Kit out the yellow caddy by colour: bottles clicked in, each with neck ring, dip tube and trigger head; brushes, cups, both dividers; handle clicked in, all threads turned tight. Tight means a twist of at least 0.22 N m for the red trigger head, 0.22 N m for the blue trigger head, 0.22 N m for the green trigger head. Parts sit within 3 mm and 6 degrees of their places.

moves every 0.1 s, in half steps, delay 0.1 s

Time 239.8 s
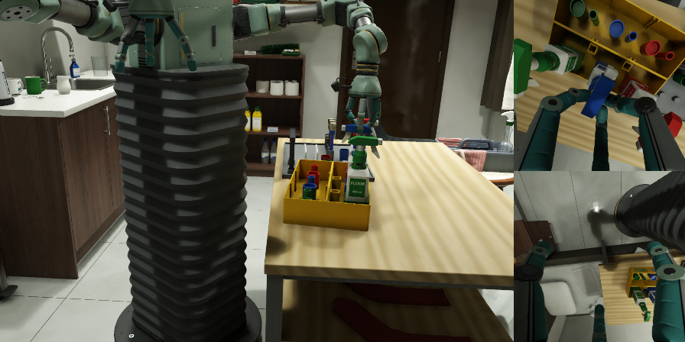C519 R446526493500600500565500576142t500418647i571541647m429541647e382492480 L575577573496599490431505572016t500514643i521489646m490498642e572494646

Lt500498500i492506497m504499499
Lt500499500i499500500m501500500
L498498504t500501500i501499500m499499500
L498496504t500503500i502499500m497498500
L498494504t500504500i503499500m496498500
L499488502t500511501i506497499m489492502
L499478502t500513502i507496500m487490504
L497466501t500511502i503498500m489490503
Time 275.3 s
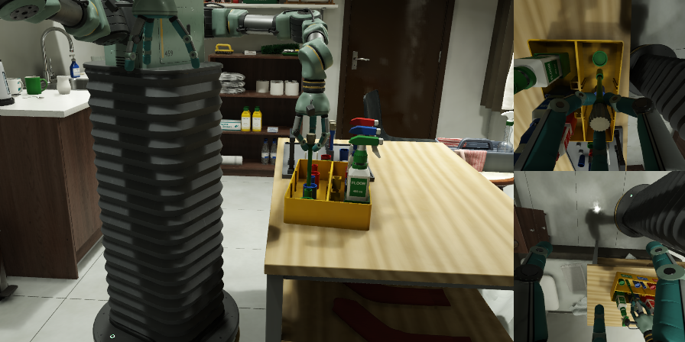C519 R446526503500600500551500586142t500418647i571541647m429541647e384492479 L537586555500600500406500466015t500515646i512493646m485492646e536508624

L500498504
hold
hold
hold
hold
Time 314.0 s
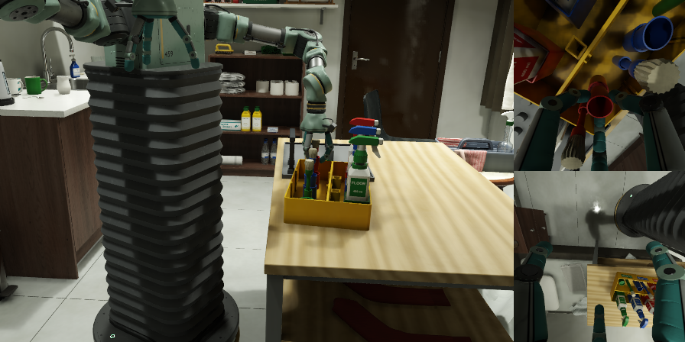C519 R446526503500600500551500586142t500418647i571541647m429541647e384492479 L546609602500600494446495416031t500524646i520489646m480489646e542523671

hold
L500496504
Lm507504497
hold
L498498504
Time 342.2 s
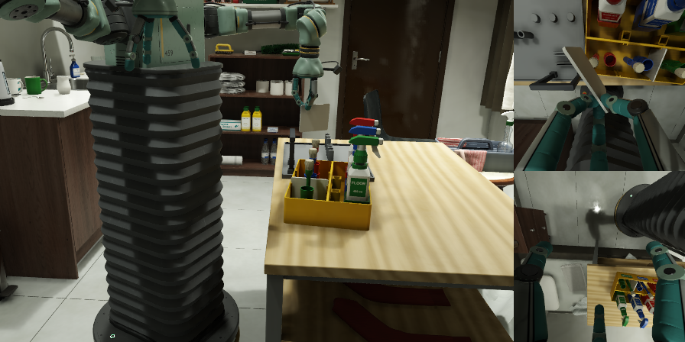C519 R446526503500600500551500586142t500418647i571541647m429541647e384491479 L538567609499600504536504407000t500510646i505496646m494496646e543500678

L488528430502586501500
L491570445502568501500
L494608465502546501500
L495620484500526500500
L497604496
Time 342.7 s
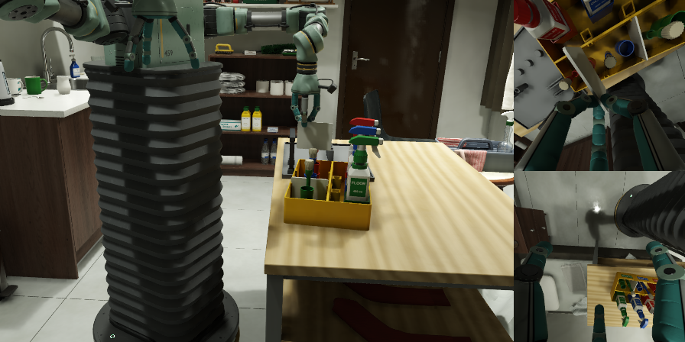C519 R446526503500600500551500586142t500418647i571541647m429541647e384491479 L536581596501600506484506402000t500510646i505496646m494496646e544503661

L499564502
hold
hold
hold
hold
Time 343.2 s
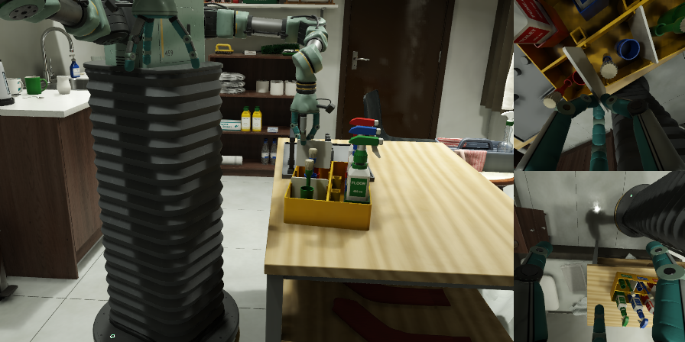C519 R446526503500600500551500586142t500418647i571541647m429541647e384491479 L536592595501600506481506402000t500510646i505496646m494496646e544512659

hold
hold
L500498504
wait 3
L498504504494500499500
L498508504490498497500
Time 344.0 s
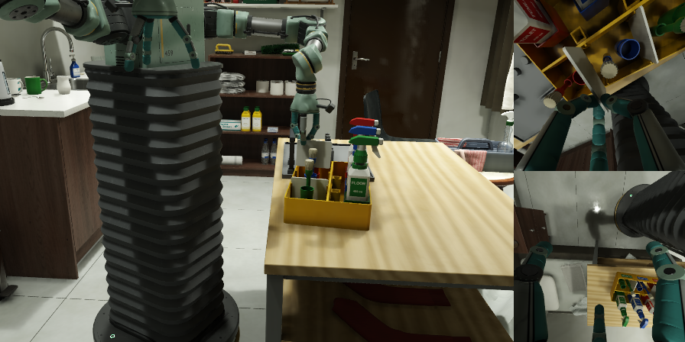C519 R446526503500600500551500586142t500418647i571541647m429541647e384491479 L536592595501600505481506402000t500510646i505496646m494496646e544512659

L497508505
L498506504494500499500
L498516504
L499532502
L499550502
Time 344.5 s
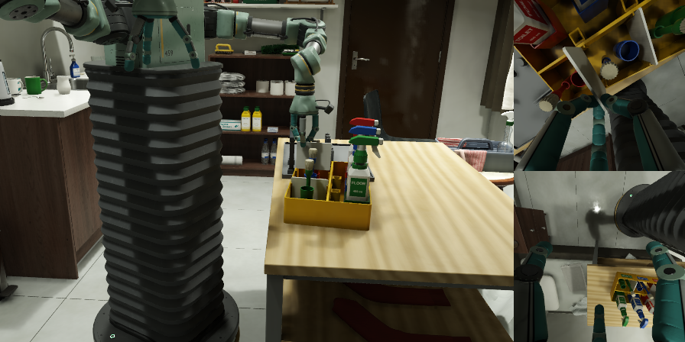C519 R446526503500600500551500586142t500418647i571541647m429541647e384491479 L536594595502600501481501402000t500510646i505496646m494496646e544514662

L499562502
L498568504
L498566504
L498554504
L498540504
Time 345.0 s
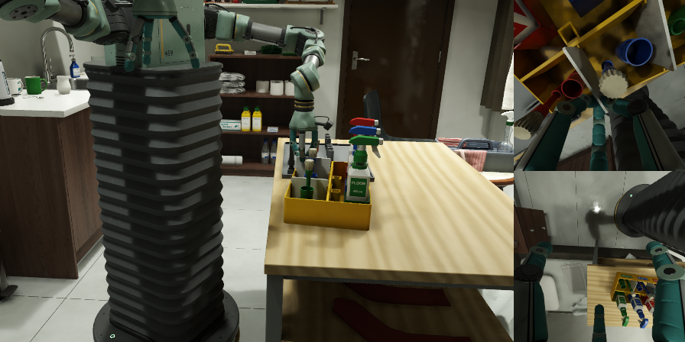C519 R446526503500600500551500586142t500418647i571541647m429541647e384491479 L536607595502600501481501402000t500510646i505496646m494496646e543523660

L499522502
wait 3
Lt500488493i486509490m514509490
Lt500496498i495503497m505503497
L501494503t500501500i501500500m499500500
L500490504
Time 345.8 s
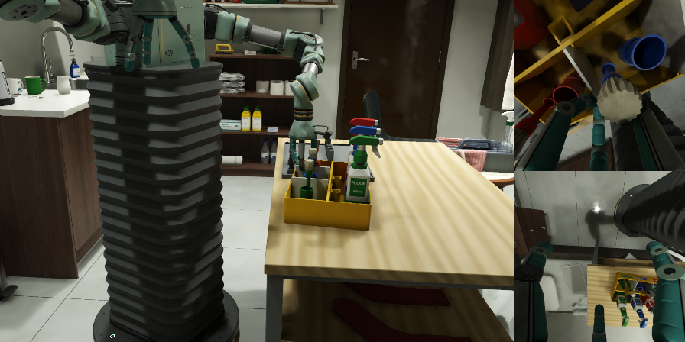C519 R446526503500600500551500586142t500418647i571541647m429541647e384491479 L536613595502600501481501402001t500511647i506496646m494496646e542526660

L498468504t500501500i501499500m499499500
L497440505500496500500t500502499i502499499m498499499
L497414514500486500500t500507500i508496500m492496500
L496404528503472499500t500517499i515492500m485492500
L492422548503450499500t500517500i518490501m482490501
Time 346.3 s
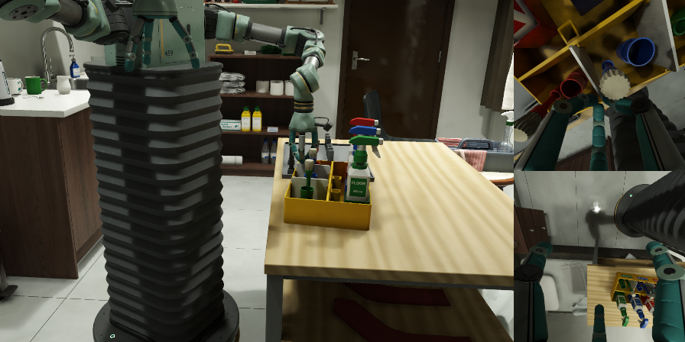C519 R446526503500600500551500586142t500418647i571541647m429541647e384491479 L536604596502600500484501401009t500515647i509494646m491494646e543521661

L489448562504432500500t500511500
L487474575504418500500i508496500m492496500
L488484580505414498500
L487488582505410496500
L487490582505410496500
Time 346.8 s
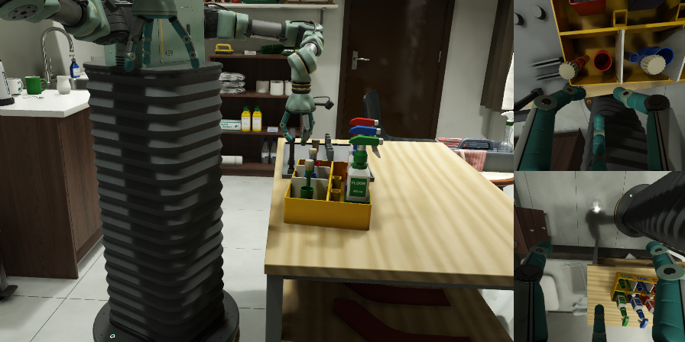C519 R446526503500600500551500586142t500418647i571541647m429541647e384491479 L534593608502600504532503405047t500532647i527484647m473484647e543517673

L486490581506410494500
L486490581506410494500
L486490579506412494500
L488490576504416493500
L489492567504426493500
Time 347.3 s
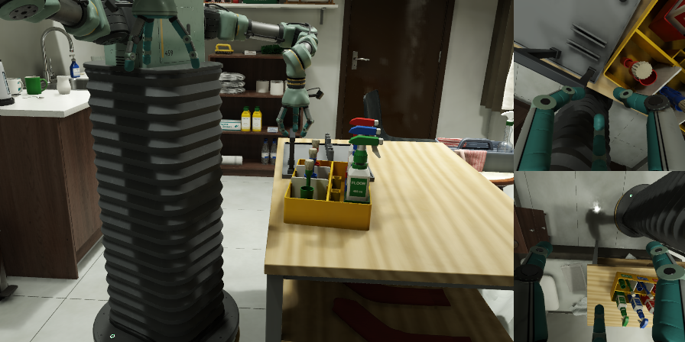C519 R446526503500600500551500586142t500418647i571541647m429541647e384491479 L531591626501600509584504446048t500532647i528484647m472484647e539519689

L489492558504436493500
L491494545503450495500
L493494533502464496500
L497496519501480498500
hold
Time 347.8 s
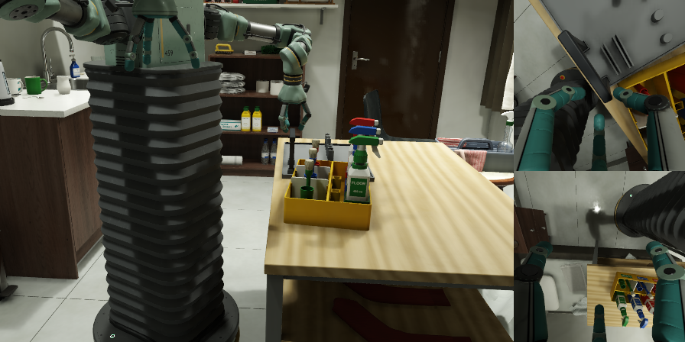C519 R446526503500600500551500586142t500418647i571541647m429541647e384491479 L529590637501599511599500489048t500532647i528484647m472484647e535520700

hold
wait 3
L497498501
L496498500
hold
hold
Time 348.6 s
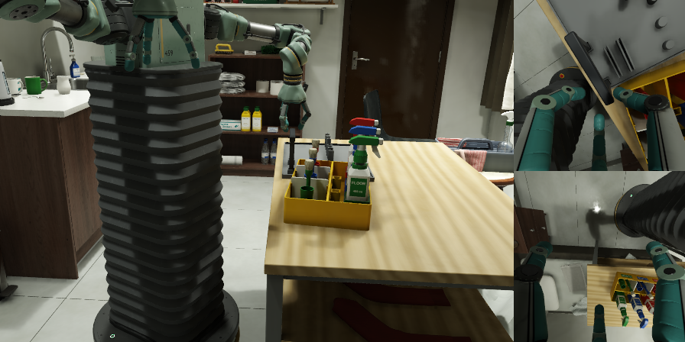C519 R446526503500600500551500586142t500418647i571541647m429541647e384491479 L529590638501599512600500493048t500532647i528484647m472484647e535520700

hold
L499514502
L499532502
L499546502
L499546502t500495500i497502500m503502500
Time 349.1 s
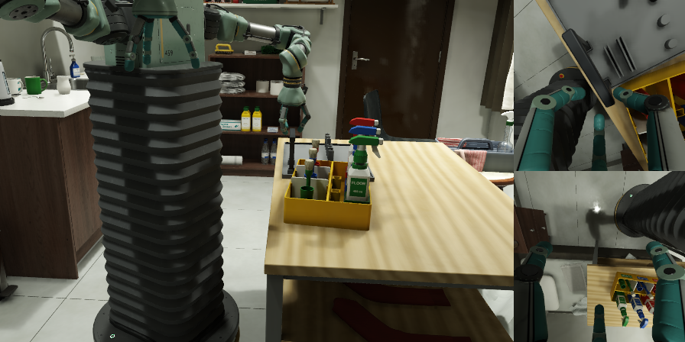C519 R446526503500600500551500586142t500418647i571541647m429541647e384491479 L529594638501599512600500493048t500532647i528484647m472484647e535521700

L499530502t500488500i490506500m510506500
L499516502t500488500i490506500m510506500
Lt500497499i496502499m504502499
L499502502t500491496i488507495m512507495
Lt500483491i480512488m520512488
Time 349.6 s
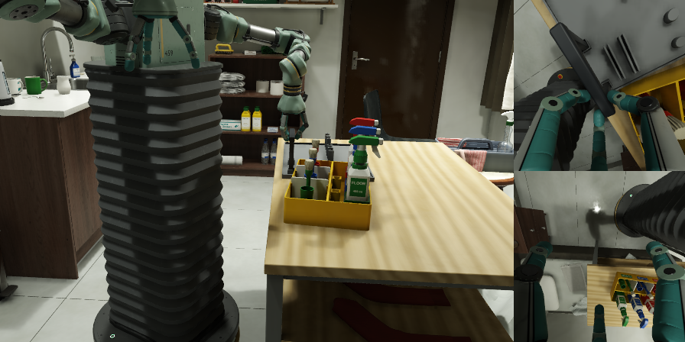C519 R446526503500600500551500586142t500418647i571541647m429541647e384491479 L529599638501599512600500493029t500522647i520488646m481488646e534525700

Lt500478489i477515485m523515485
Li484514489m516514489
Lt500478489i490514492m510514492
Lt500479489i492514493m508514493
L496492503t500479490i493515493m507515493
L496468503
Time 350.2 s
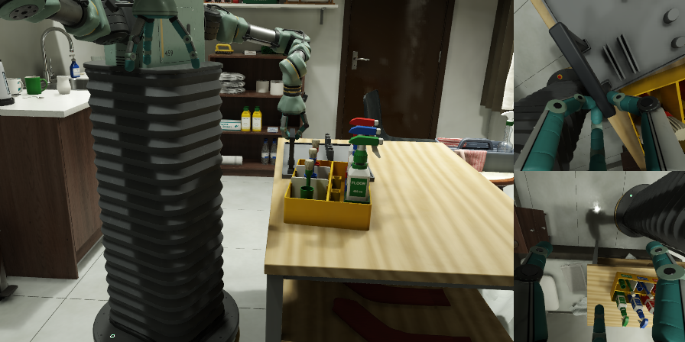C519 R446526503500600500551500586142t500418647i571541647m429541647e384491479 L529599638501599512600500493014t500521646i508490642m492490642e534525700

L498438499
L502404492t500478489i493516493m506516493
L505382482
L514376462i495516493m505516493
L520382438502502501500t500478489i486512489m514512489
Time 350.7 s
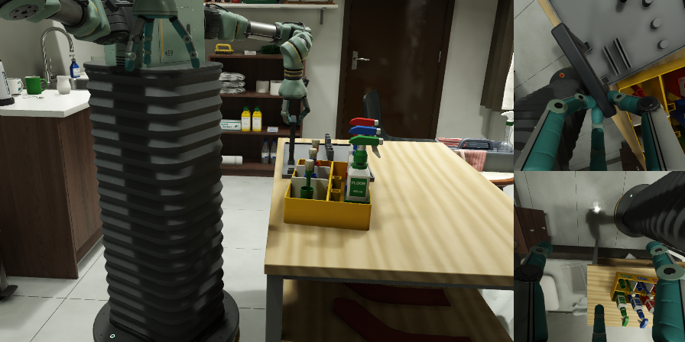C519 R446526503500600500551500586142t500418647i571541647m429541647e384491479 L530583636501599512600500493014t500521646i508491643m492491642e535518700

L530396412502504501500
L539410391502506501500
L543426375500506500500i488513490m511513491
L547440368498508499500
L547454364499508497500
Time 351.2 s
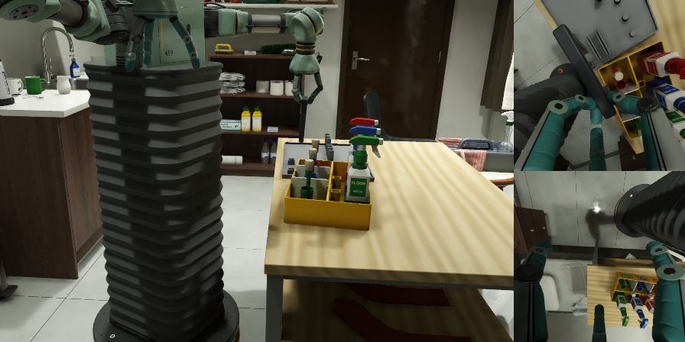C519 R446526503500600500551500586142t500418647i571541647m429541647e384491479 L538563615501599512599501490013t500521646i507491642m493491642e542506681

L548464362499508497500
L549476360501506498500
L550488359498506499500
L551510361498506499500
L549532367498506499500
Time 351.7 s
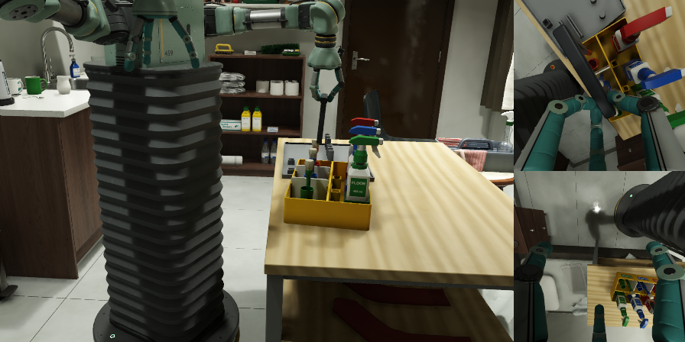C519 R446526503500600500551500586142t500418647i571541647m429541647e384491479 L549557584502599512599500484013t500521646i507491642m493491642e543500651

L540570392499506497500i489514490m510514491
L531598419
L519608453
L511594481498502499500
L503562499
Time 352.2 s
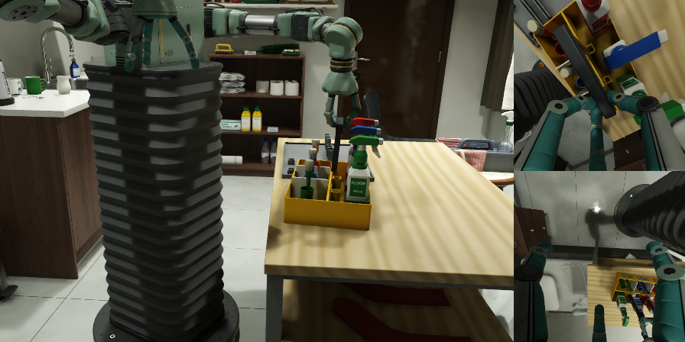C519 R446526503500600500551500586142t500418647i571541647m429541647e384491479 L556574564502599512598500481013t500521646i507491642m493491642e537508626

hold
hold
hold
hold
Li490515490m510515491
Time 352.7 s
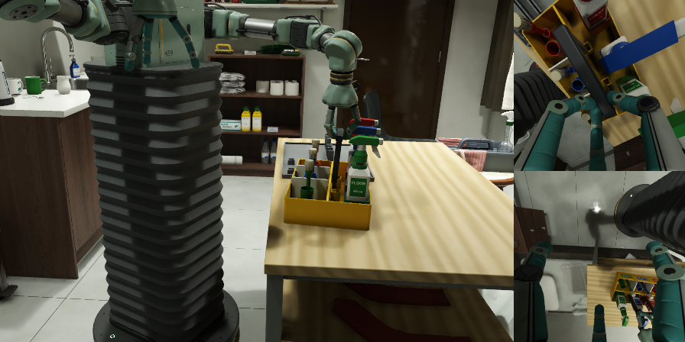C519 R446526503500600500551500586142t500418647i571541647m429541647e384491479 L556580564503599512598500481013t500521646i507491642m493491642e536513625

hold
L499498506
hold
L499496506
L500496504
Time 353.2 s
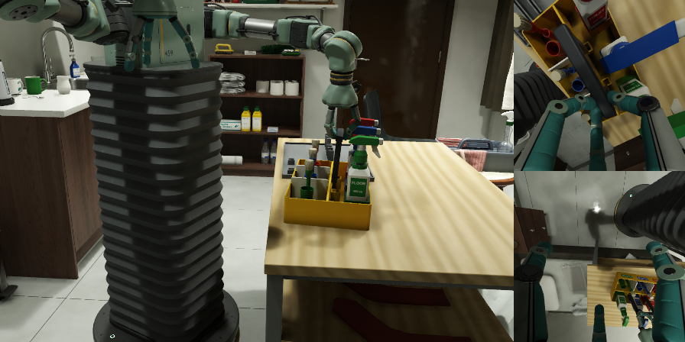C519 R446526503500600500551500586142t500418647i571541647m429541647e384491479 L556580564503599512598500481013t500521646i507491642m494491642e536513625

Li490515490m509516491
hold
L498498504501500498500
L496500503503500495500
L496502503507500492500
L496504500507498490500
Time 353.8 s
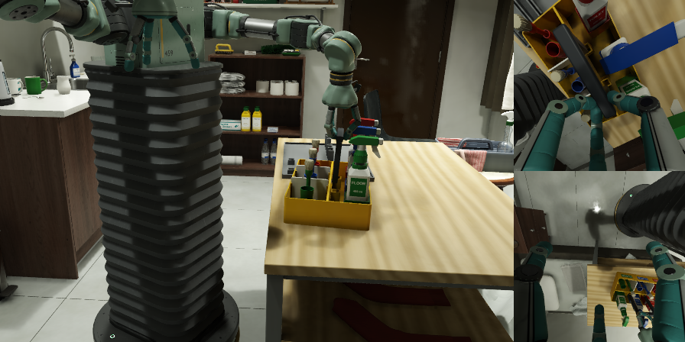C519 R446526503500600500551500586142t500418647i571541647m429541647e384491479 L557580564504599513598499481013t500521646i507491642m493491642e536513625

L497504501507498490500
L497502501507498492500
L498502504
L498514504
L497532505i491515491m508516492
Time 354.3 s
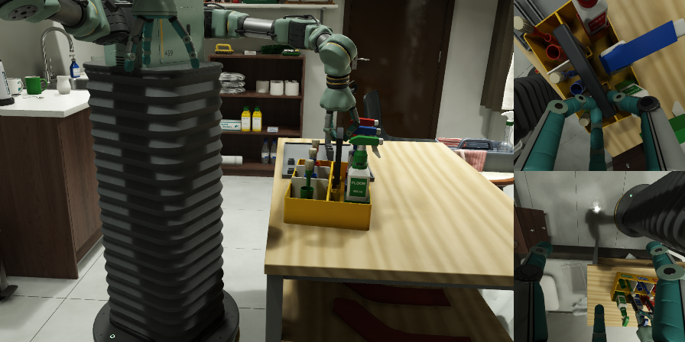C519 R446526503500600500551500586142t500418647i571541647m429541647e384491479 L556581564509598518598494482013t500521646i507491642m493491642e535513622

L498548504
L498556504
L498562504
L498566504
L498558504
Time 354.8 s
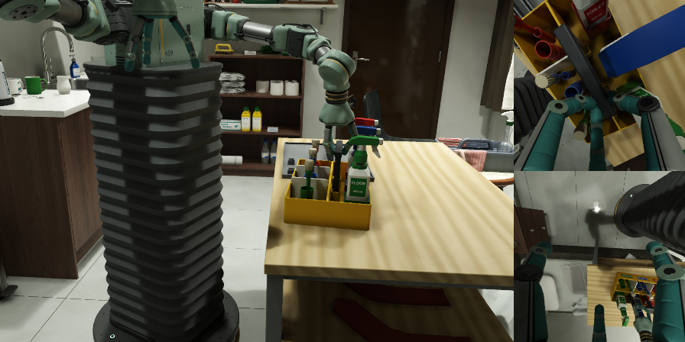C519 R446526503500600500551500586142t500418647i571541647m429541647e384491479 L556593564509598518598494482013t500521646i507491642m494491642e534519621

L498546504
L500524504
hold
Li492515491m506516492
hold
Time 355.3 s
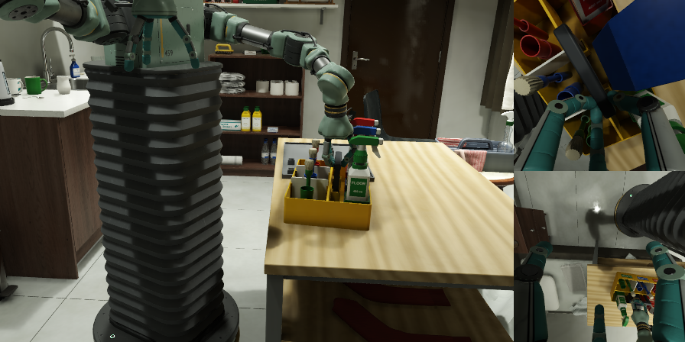C519 R445526503500600500551500586142t500418647i571541647m429541647e384491479 L556600564509598518598494482013t500521646i507491642m494491642e532525620

hold
Lt500488495i495507496m505506496
Lt500499500i500500501m500500501
L498498504t500502500i501499500m499499500
L498492504t500503500i502499500m497499500
L498466504t500503500i503499500m496499500
L497438505497498501500t500499500i509500504m494503505
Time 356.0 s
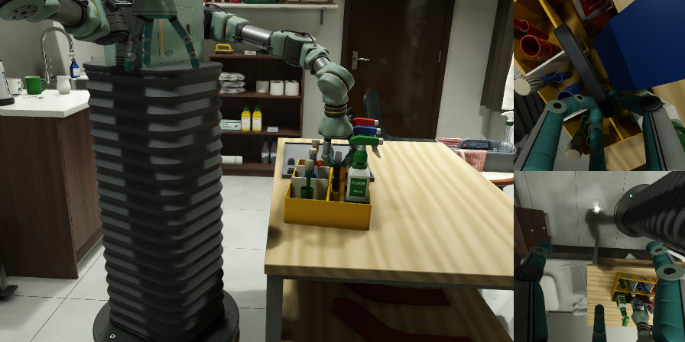C519 R446526503500600500551500586142t500418647i571541647m429541647e384491479 L556600564509598518598494482018t500525647i509490642m492489642e532525620

L488424514496486500500t500499500i509500504m494502505
L477432526492474498500t500499500i507500503m497502503
L466446538490458497500t500501500m503503501
L461454542488450498500m504503500
L464460544487440500500m504503500
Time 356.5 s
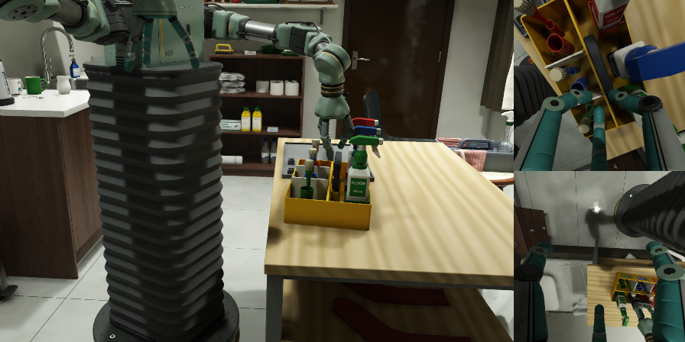C519 R445526503500600500551500586142t500418647i571541647m429541647e384491479 L552587567508599514600492498024t500524647i518490646m487492647e537518627

L473462542487436500500m505503499
L493462535486432501500m505503500e514510549
L516462525486430501500e509512541
L540464515486432501500m504502500
L554470509487436502500t500496499i496502499m504502498
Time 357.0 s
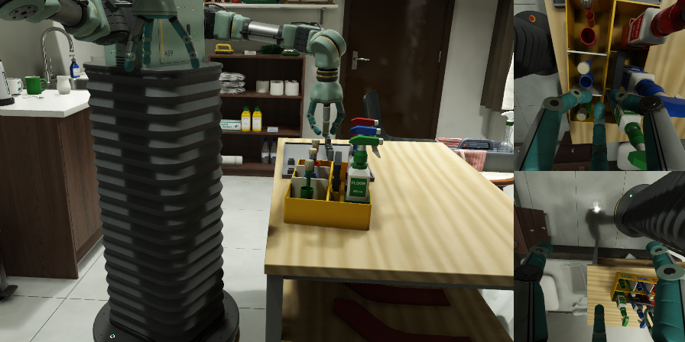C519 R446526503500600500551500586142t500418647i571541647m429541647e384491479 L550579574503600506588494546019t500525647i518490646m494496647e541518640

L552496505489446503500t500491497i490506495m509505493
L544526503494458503500t500496500i496502500m501501500
L529558502495472502500t500498501
L520574502497482501500t500499502i500500503
L508578502t500497501i498501501
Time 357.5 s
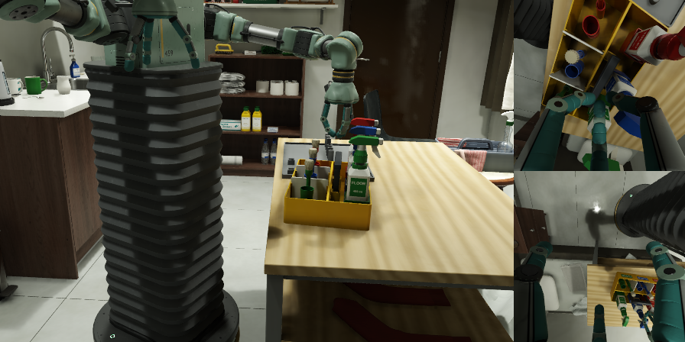C519 R446526503500600500551500586142t500418647i571541647m429541647e384491479 L560583574500600501568499574010t500519646i513492646m497498646e541522642

L503570504t500495500i496502500
L498550504t500494500i495503500
L498532504t500495500
L498520504t500495500i495503500
L499520502t500494500i495503499
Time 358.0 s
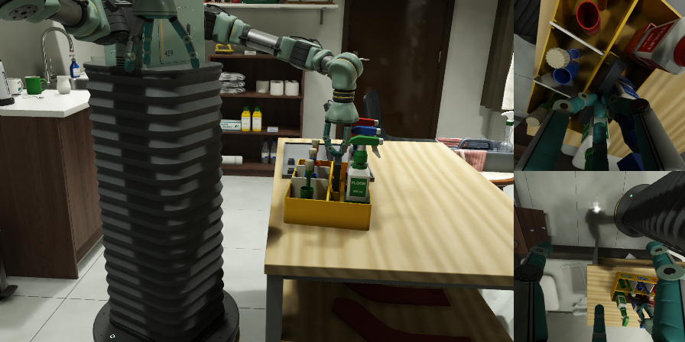C519 R446526503500600500551500586142t500418647i571541647m429541647e384491479 L560595574500600500566500575003t500512647i509494647m496498647e539531642

L500520504t500494500i495503500
L500526504t500494499i495502499
L500528504t500494497i492505496m507504496
Lt500489493i486508491m514508491
L503526504t500485491i481511487m519511487
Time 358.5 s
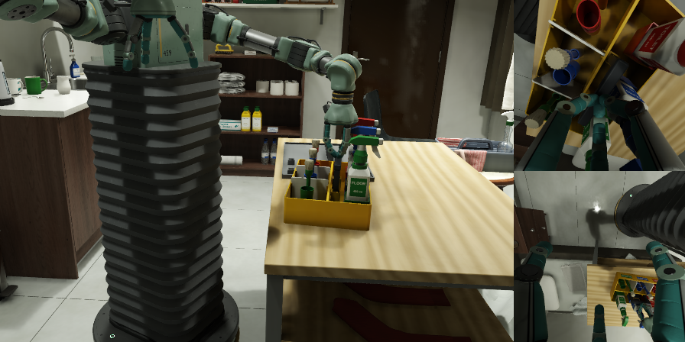C519 R445526503500600500551500586142t500418647i571541647m429541647e384491479 L560596574500600500566500575000t500508647i507496647m495497647e538532641

Lt500486492i482510488
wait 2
L501516507
L501508507
L501500507
L501488507t500487493i483509489m517510489
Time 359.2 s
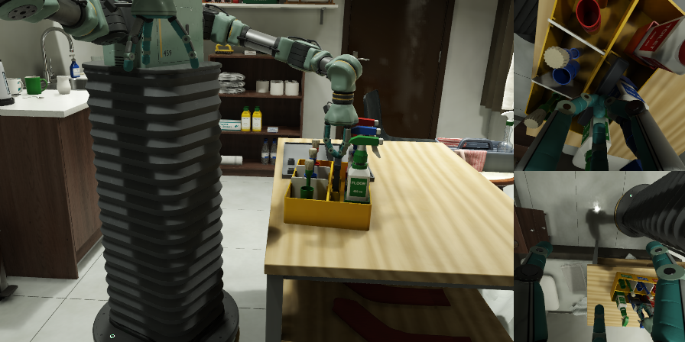C519 R445526503500600500551500586142t500418647i571541647m429541647e385491479 L560596574500600500566500575000t500507646i507497646m496497646e538532641

L498462508t500495496i491504493m508505493
L489430512t500511500i507495499m491495499
L465396527t500521500i518489500m480488500
L439380542t500520501i518488501m480488501
L414374540
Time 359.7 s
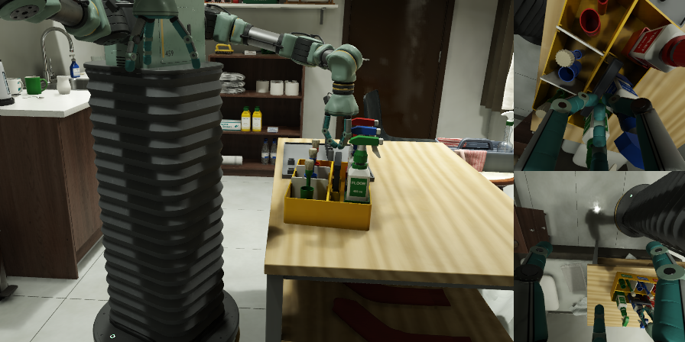C519 R446526503500600500551500586142t500418647i571541647m429541647e384491479 L559587575500600500566500575014t500517646i512493645m489494645e540526644

L404378525
L409394505
L424416493
L452450492
L477476497
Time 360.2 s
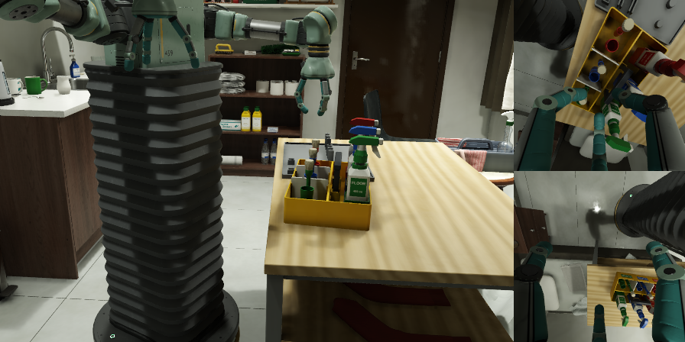C519 R445526503500600500551500586142t500418647i571541647m429541647e384491479 L541563580501600500566500575043t500530647i526485646m475485646e543514649

hold
hold
hold
hold
hold
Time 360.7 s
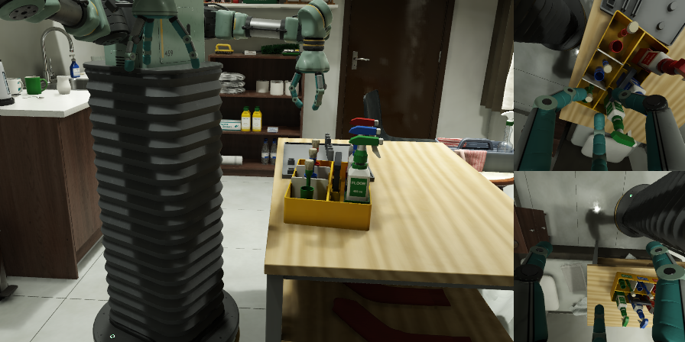C519 R446526503500600500551500586142t500418647i571541647m429541647e384491479 L538560579500600500566500575043t500530647i526485646m474485646e543512648

hold
hold
hold
hold
hold
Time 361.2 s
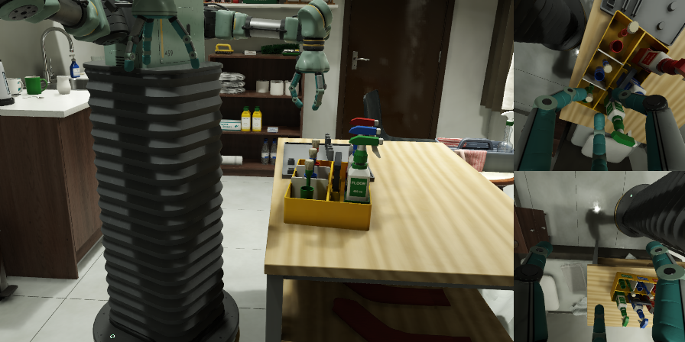C519 R446526503500600500551500586142t500418647i571541647m429541647e384491479 L538560579500600500566500575043t500530647i526485646m474485646e543512648

hold
hold
hold
hold
hold
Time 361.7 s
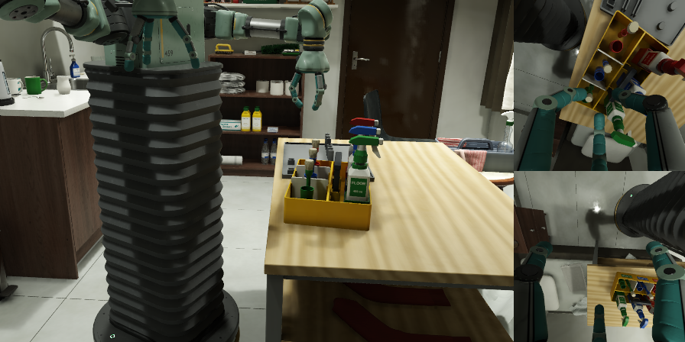C519 R446526503500600500551500586142t500418647i571541647m429541647e384491479 L538561579500600500566500575043t500530647i526485646m474485646e543512648

done
